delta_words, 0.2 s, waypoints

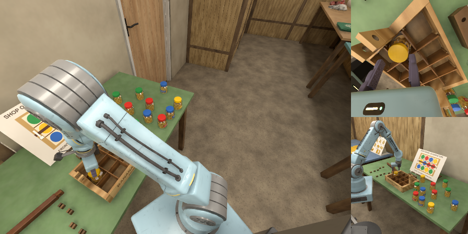R -367 630 299, -18 98 -11, -58 -1 82, 56. Base. Camera 752, 0 74 67, 100 0 0

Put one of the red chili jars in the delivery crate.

R right 24 up 30 away 29 tipaway 1 ccw 4 tipright 1 B500500500
